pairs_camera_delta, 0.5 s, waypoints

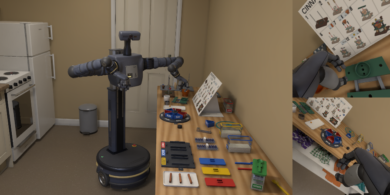R -156 -60 1914, 3 95 32, 100 -4 1, 15, tips 15 32 124, 23 62 126, 7 62 125, -10 40 66, -22 39 59. L 327 -63 2442, 0 96 29, -100 1 -1, 20, tips 14 -29 124, 24 -64 125, 6 -64 125, -10 -40 66, -21 -39 59. Base. Camera 744, 3 -96 -29

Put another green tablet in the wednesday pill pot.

R: position x=+0 y=+0 z=+0 rotation rx=-0.1 ry=+0.0 rz=+0.1 grip=+1 index index_x=+0 index_y=+0 index_z=+0 middle middle_x=+0 middle_y=+0 middle_z=+0 ring ring_x=+0 ring_y=+0 ring_z=+0 little little_x=+0 little_y=+0 little_z=+0 | L: position x=+111 y=-48 z=+165 rotation rx=+0.5 ry=-14.3 rz=-4.7 grip=+1 thumb thumb_x=+0 thumb_y=-1 thumb_z=+0 index index_x=+0 index_y=-1 index_z=+0 middle middle_x=+0 middle_y=+0 middle_z=+0 ring ring_x=+0 ring_y=+0 ring_z=-1 little little_x=-1 little_y=+0 little_z=+0 | base forward=+0 left=+0 turn_left=+0.0
